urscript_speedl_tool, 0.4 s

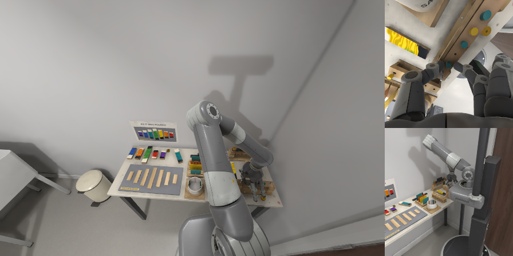R 349 811 380, 0 100 0, 45 0 -90, 21, tips 0 -23 176, 30 110 169, 0 21 178, -30 106 172. Base. Camera 923, 0 67 74, 100 0 0

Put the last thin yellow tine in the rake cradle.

speedl(in_tool([0.000, 0.000, -0.015, 0.00, 0.00, 0.00]), a=5)
rq_move(212)
set_thumb([0.000, 0.000, 0.000])
set_index([0.000, 0.022, -0.017])
set_middle([0.000, 0.000, 0.000])
set_ring([0.000, 0.021, -0.017])
set_base([0.000, 0.000, 0.000])
